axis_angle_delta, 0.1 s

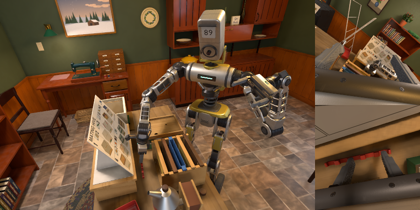R 586 -206 41, 12 -13 -98, -73 -68 0, 58. L 395 254 488, 83 -56 -7, -49 -78 39, 110. Base. Camera 1110 312 826, -70 -49 -51, -55 83 -5

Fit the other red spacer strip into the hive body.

right position: 1.2 1.8 -0.2; rotation: -0.80 -0.60 0.01 1.7
left position: 0.0 0.0 0.0
base: 0.0 0.0 0.0
